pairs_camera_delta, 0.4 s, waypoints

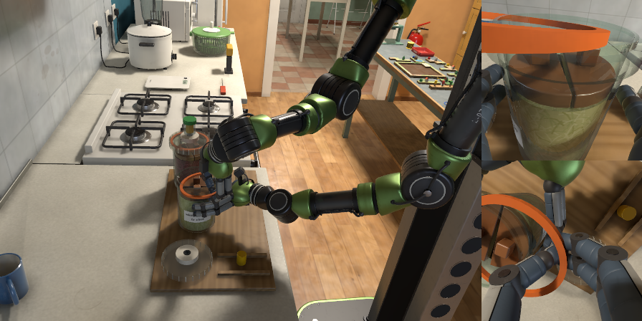R -65 89 1012, -7 77 64, 63 53 -57, 0, tips 0 -2 142, 12 -1 144, -12 -1 144. L -110 95 1106, -100 6 6, 2 -53 85, 116, tips 0 67 145, 12 -66 146, -12 -66 146. Base. Camera 774, 6 -85 -53

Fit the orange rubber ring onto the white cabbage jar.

R: position x=+0 y=-1 z=-2 rotation rx=+0.0 ry=-0.1 rz=+0.0 grip=+1 thumb thumb_x=+0 thumb_y=+26 thumb_z=-18 index index_x=+0 index_y=-20 index_z=-13 middle middle_x=+0 middle_y=-20 middle_z=-13 | L: position x=-8 y=+3 z=+3 rotation rx=-0.1 ry=-2.9 rz=-2.6 grip=-1 thumb thumb_x=+0 thumb_y=+1 thumb_z=+0 index index_x=+0 index_y=+0 index_z=+0 middle middle_x=+0 middle_y=+0 middle_z=+0 | base forward=+0 left=+0 turn_left=+0.0
